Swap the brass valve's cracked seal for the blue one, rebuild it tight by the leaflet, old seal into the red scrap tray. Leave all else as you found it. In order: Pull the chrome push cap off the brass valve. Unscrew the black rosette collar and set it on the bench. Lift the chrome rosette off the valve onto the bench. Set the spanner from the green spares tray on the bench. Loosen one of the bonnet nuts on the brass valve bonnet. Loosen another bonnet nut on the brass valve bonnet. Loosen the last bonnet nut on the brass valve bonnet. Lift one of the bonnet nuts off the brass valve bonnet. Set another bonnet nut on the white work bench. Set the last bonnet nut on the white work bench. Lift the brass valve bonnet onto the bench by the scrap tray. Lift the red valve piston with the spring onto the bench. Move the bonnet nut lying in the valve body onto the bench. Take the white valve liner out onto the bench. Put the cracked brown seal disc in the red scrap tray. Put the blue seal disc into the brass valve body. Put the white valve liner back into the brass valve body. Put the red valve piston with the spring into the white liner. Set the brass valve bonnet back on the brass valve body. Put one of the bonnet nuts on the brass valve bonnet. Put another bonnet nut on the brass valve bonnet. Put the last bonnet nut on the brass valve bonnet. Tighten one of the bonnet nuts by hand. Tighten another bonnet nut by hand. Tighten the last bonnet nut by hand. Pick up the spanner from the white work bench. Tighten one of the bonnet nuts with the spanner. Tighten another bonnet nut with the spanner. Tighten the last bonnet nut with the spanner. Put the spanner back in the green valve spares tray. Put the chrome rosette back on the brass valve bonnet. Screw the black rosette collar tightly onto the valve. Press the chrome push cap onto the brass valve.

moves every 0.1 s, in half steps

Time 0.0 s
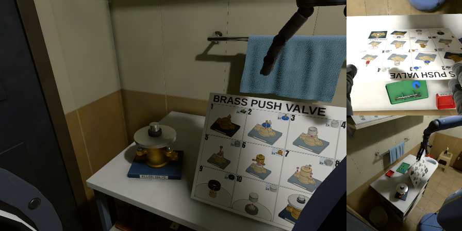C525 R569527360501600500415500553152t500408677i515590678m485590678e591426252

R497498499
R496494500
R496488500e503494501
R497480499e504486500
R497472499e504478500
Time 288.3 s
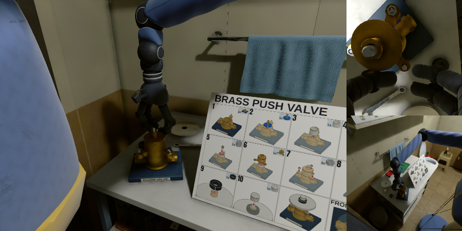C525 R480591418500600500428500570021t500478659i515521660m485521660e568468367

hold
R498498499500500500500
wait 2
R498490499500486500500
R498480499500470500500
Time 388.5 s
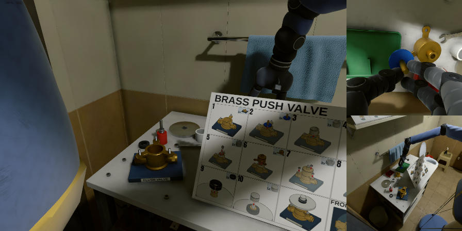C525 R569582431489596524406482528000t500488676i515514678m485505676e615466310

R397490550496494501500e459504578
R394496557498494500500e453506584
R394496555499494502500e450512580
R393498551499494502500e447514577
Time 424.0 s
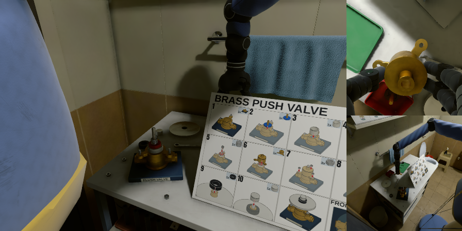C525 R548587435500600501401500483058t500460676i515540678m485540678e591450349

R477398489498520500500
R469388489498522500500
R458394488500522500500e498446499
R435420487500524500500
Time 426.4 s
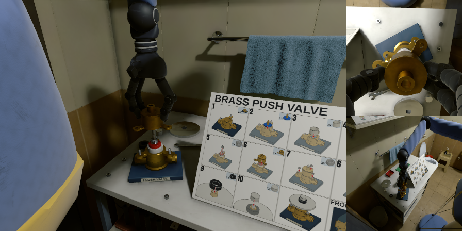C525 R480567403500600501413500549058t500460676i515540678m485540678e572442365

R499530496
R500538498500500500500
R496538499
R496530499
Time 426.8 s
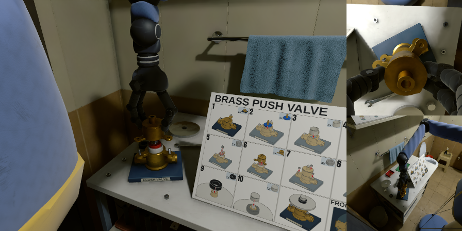C525 R480577403500600500413500549058t500460676i515540678m485540678e572448366

R498518499
R497506497
R497502497
R498500499
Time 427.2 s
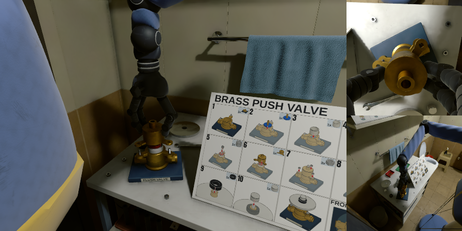C525 R480580403500600500413500548058t500460676i515540678m485540678e572451366

hold
hold
hold
R498500499
R498506500e500504500
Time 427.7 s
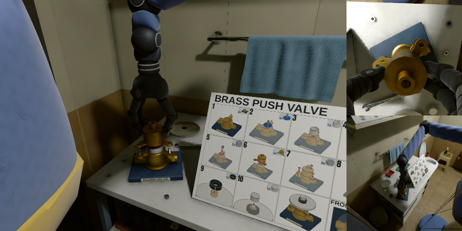C525 R480581403500600500413500548058t500460676i515540678m485540678e572452366

R498508500e500504500
R498506500e498506500
R498506499
R498504499
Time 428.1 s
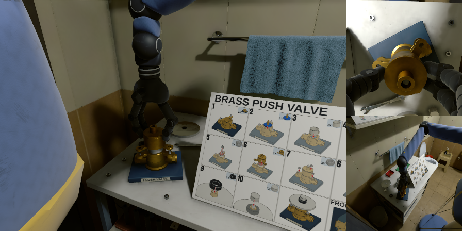C525 R480584403500600500413500549058t500460676i515540678m485540678e571454366

R498500499
R498500499
hold
hold
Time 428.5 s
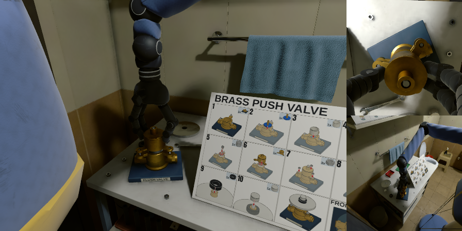C525 R480585403500600500413500548058t500460676i515540678m485540678e571455366

hold
R497500497
R497506497
R498508499
R498510500t500519495i500485497m500485497
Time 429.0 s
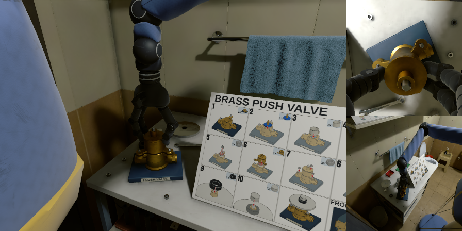C525 R480587403500600500413500548058t500460676i515540678m485540678e571456366

Rt500507499i500495499m500495499
R498498499t500499500i500501500m500501500
Rt500498500i500502500m500502500
Rt500497500i500503500m500503500
R498498499t500496500i500504500m500504500
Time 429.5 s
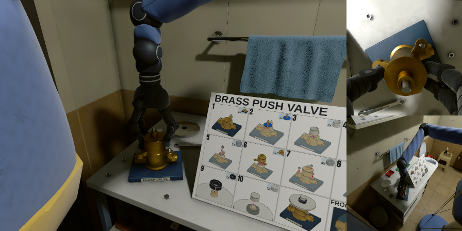C525 R480588403500600500413500548063t500457676i515543678m485543678e571457366

Rt500491500i500508500m500508500
Rt500493500i500506500m500506500
Rt500496500
Ri500501500
hold
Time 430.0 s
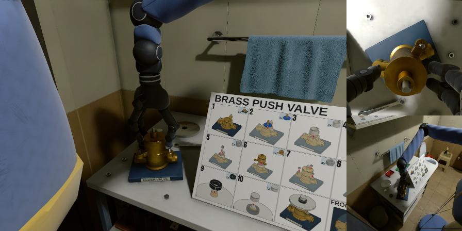C525 R480588403500600500413500548078t500449676i515549678m485549678e571457366

hold
R498484499
R498466499
R496444499e509464496
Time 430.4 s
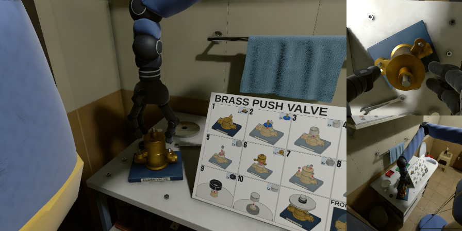C525 R480584403500600501413500549078t500449676i515549678m485549678e571455366

R496430499e506452499
R496438501
R498458499
R498478499
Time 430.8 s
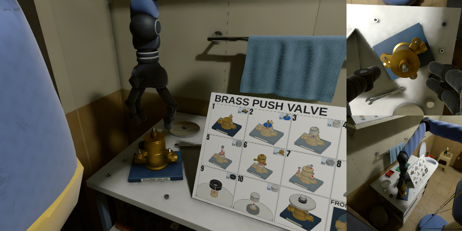C525 R480572403500600501412499548078t500449676i515549678m485549678e573446365

hold
hold
hold
R498496499
Rt500494502i500506502m500506502
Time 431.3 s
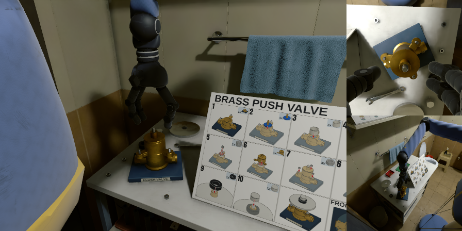C525 R480572403500600501413500548078t500449676i515549678m485549678e572446365

Rt500484504i500519503m500519503
Rt500466502i500527502m500527502
Rt500467498i500533498m500533498
Rt500480497
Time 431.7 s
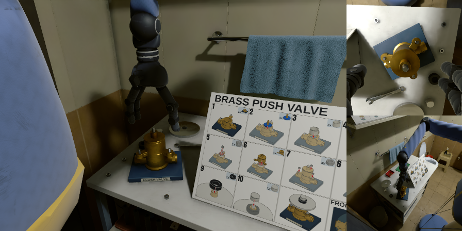C525 R480572403500600501413500548137t500418679i515578681m485578681e573446365

Rt500489497i500513497
Rt500494498m500504499
Rt500497499
R496498499t500505500i500496500m500496500
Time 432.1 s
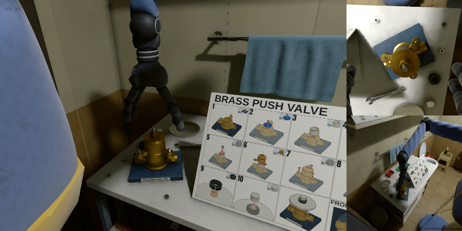C525 R480572403500600500413500548152t500407676i515590678m485590678e573446365

R488498503500494500500t500513500i500488500m500488500
R481498507500486500500t500512500i500488500m500488500
R476498510500482500500t500510500i500489500m500489500
R474498511500482500500t500507500i500489500m500489500
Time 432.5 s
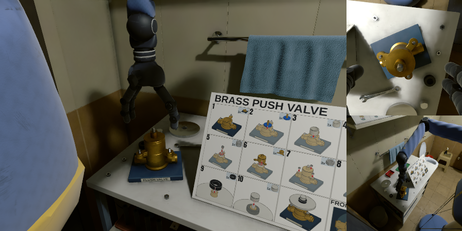C525 R477572405500600500409500541133t500421677i515576678m485576679e570446367

R473498509502482500500t500506500i500489500m500489500
R475498508502482500500t500506500i500489500m500489500
R476498510500482500500t500507500i500489500m500489500
R476496510500482500500t500508500i500489500m500489500e477494514
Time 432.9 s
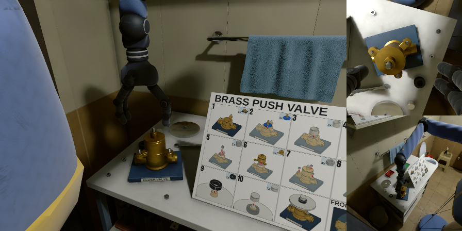C525 R472572407500600501404500528111t500429677i515563678m485563678e565446370

R475496508500482500500t500508500i500489500m500489500e477490514
R475498508500482500500t500508500i500489500m500489500e483496514
R477500508500484500500t500509499i500488496m500489496
R478498510500484500500t500509499i500488491m500488491
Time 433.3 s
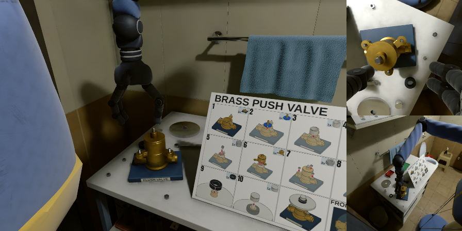C525 R467573409500600500401500515087t500439677i515549677m485549678e560444374

R475496508500484500500t500509500i500488485m500488485
R475498508500484500500t500509500i500488486m500488486
R477498508502484500500t500512493i500489491m500489491
R477500508502482500500t500512488i500490496m500490496
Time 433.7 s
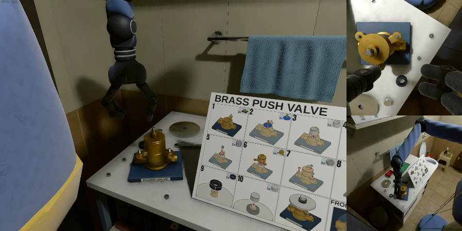C525 R462572411500600500400500502058t500452675i515532661m485532661e555444376

R479502507500482500500t500512485
R481504507500484500500t500511489i500495500m500494500
R481508505500484500500t500509494i500495500m500495500
R483510504500482500500t500507498i500495500m500495500
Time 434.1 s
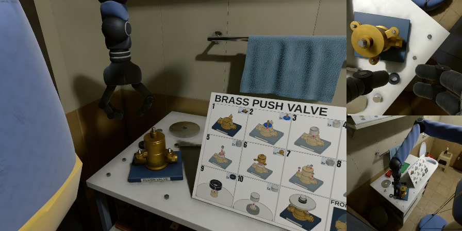C525 R458574413500600500401500489034t500467659i515525660m485524660e551444378

R486514503500482500500t500505499
R488516503500482500500t500505500
R490520500500480500500t500502500e486506510
R490522500502480500500t500504499i500498499m500498499
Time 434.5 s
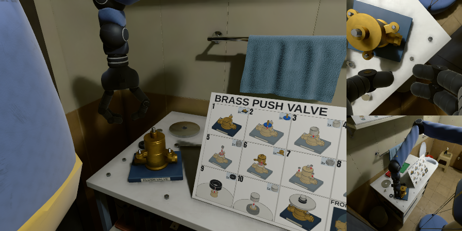C525 R456578413500600500403500475025t500473659i515521660m485521660e548445380

R490522502502482500500t500503500i500499500m500500499
R492522502500482500500t500503499i500498499m500498499
R492522500500480500500t500506497i500496498m500496498
R490524500500480500500t500502500i500501500m500501501
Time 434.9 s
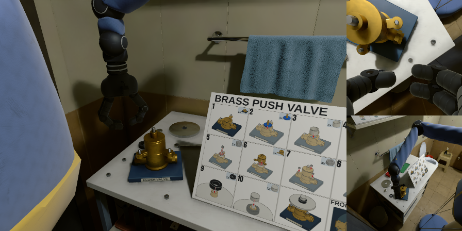C525 R455583414500600500408500461019t500477657i515519659m485519659e545447381

R490522500500480500500t500500501i500502501
R490522500500482500500
R492522500500482500500
R492522500502480500500
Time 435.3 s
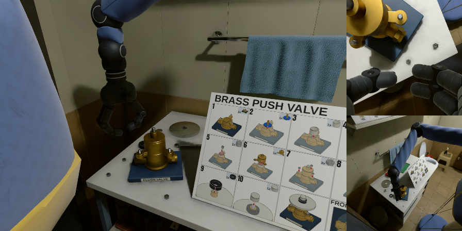C525 R453589415500600499415500448020t500478658i515520660m485521660e542450383

R492522500502480500500
R490522500500482500500
R490522500500482500500e485510506
R492522500500480500500e485508506
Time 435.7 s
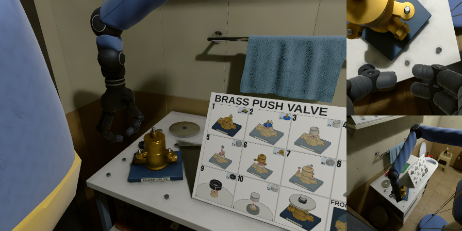C525 R451594415500600500424500436021t500478658i515521660m485521660e539452384

R492522500500480500500e490510502
R492522500500482500500e490510502
R492524500500482500500e488512503
R490522500502482500500e487512505
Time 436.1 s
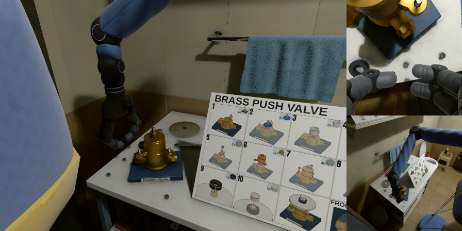C525 R450600415500600499434499425021t500478658i515521660m485521660e535454385

R492516502502482500500
R493520498500484500500
R492514502500484500500
R492518500500486500500
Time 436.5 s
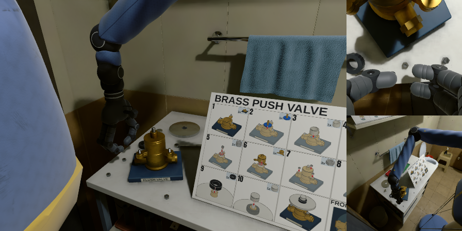C525 R449604416500600500444500417021t500478658i515521660m485521660e532456386

R494516499500486500500
R496514499500488500500
R494512499500490500500
R494510499502490500500
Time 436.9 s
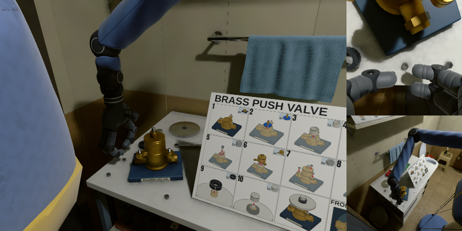C525 R448608416500600499452500412021t500478658i515521660m485521660e530458387

R496506499
R498500499500498500500
R498498499
hold
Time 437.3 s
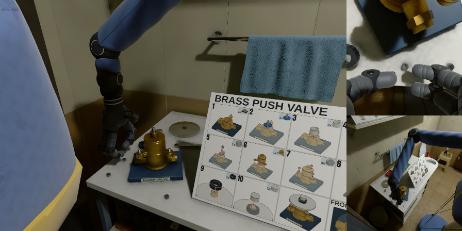C525 R448609416500600500455500411021t500478658i515521660m485521660e530458387

R498500499
R496504499500496500500
R496508499500492500500
R496510499500490500500
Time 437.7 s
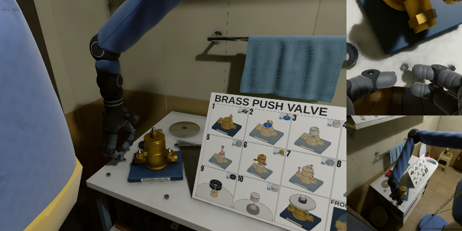C525 R447611416500600500458500409021t500478658i515521660m485521660e529459387

R496508499500490500500
R496504499
hold
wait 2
R498506499
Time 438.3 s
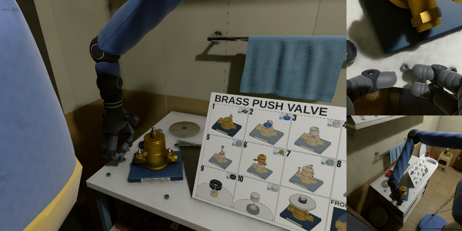C525 R447612416500600500461500408021t500478658i515521660m485521660e528459387

R498516499500502500500
R498520499
R498516500e505528495
R498514499e510538491
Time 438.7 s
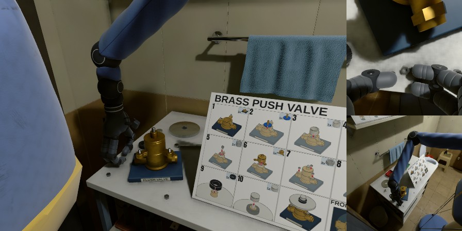C525 R447616416500600499461499408021t500478658i515521660m485521660e528464387

R498512499e510536491
R498506499
hold
hold
Rt500505500i500496500m500496500
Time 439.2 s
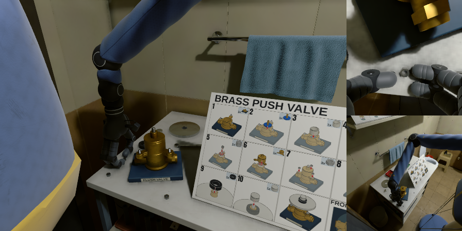C525 R447617416500600500461500408021t500478658i515521660m485521660e530468385

Ri500495500m500495500
Rt500505500m500495500
Rt500503500i500495500m500495500
Rt500503500i500495500m500495500
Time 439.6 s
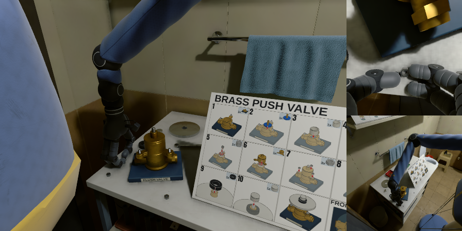C525 R447617416500600500461500408010t500483658i515515660m485515660e530468385

Rt500503500i500495500m500495500
R498500499t500503500i500495500m500495500
Rt500499500i500500499m500495500
Rt500500499i500499499m500500499
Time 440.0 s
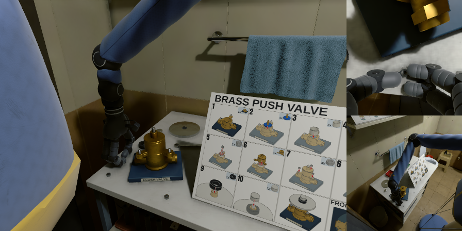C525 R447617416500600500461500408004t500484659i515513661m485509660e530468385

Rt500502498i500497498m500500499
Rt500504499m500500499
hold
Ri500496499
Rm500499499
Rt500503498i500495498
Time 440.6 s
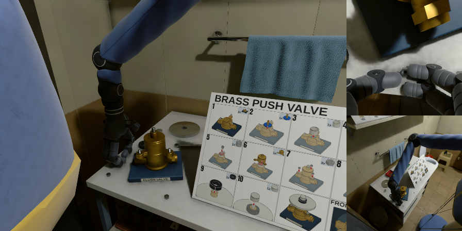C525 R447617416500600500461500408004t500485659i515513660m485509659e530468386

R498496499
R498494499
R498490499
R498486499
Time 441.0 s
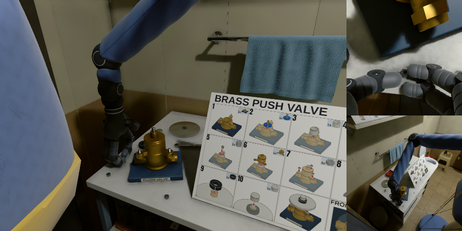C525 R447616416500600500461500408004t500485659i515513661m485509658e530467386

R498480499
R498478499
R498478499
R498480499
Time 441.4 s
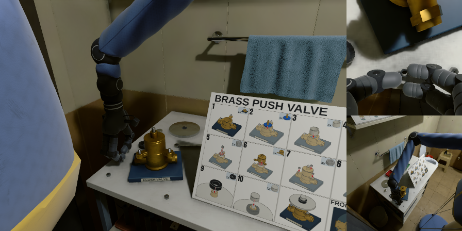C525 R447612416500600500461500408004t500485659i515513661m485509658e531464386

hold
hold
hold
hold
